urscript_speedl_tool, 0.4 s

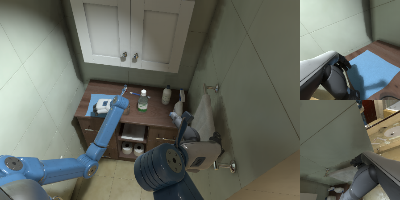R 190 518 344, 8 46 88, 91 33 -26, 136, tips 21 -16 175, 30 148 177, 6 149 178, -18 150 173, -40 147 146. L -240 1133 875, -1 96 28, 98 6 -16, 89, tips 21 -11 177, 30 -122 178, 6 -122 178, -18 -123 173, -39 -126 155. Camera 1447, 6 75 66, 100 -7 0

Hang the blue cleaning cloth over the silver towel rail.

speedl(in_tool([0.000, -0.001, 0.001, 0.00, 0.00, 0.00]), a=5) # right
rq_move(0) # right
set_thumb([0.000, 0.000, 0.000]) # right
set_index([0.000, 0.000, 0.000]) # right
set_middle([0.000, 0.000, 0.000]) # right
set_ring([0.000, 0.000, 0.000]) # right
set_little([0.000, 0.000, 0.000]) # right
speedl(in_tool([0.030, -0.020, 0.038, -0.08, -0.22, -0.11]), a=5) # left
rq_move(88) # left
set_thumb([0.000, 0.000, 0.000]) # left
set_index([0.000, 0.000, 0.000]) # left
set_middle([0.000, 0.000, 0.000]) # left
set_ring([0.000, 0.000, 0.000]) # left
set_little([0.000, 0.000, 0.000]) # left
